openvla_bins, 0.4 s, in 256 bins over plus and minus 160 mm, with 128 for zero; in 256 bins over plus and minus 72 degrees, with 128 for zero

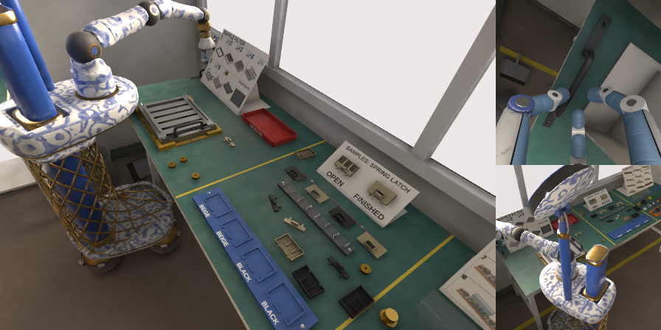R -220 -578 1580, 5 76 65, 52 53 -67, 27, tips 0 -22 146, 19 11 146, -18 10 147. Base. Camera 677, 6 -75 -66

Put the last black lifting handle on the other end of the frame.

127 144 147 129 129 127 49 128 128 128 128 128 128 128 128 128 128 128 128
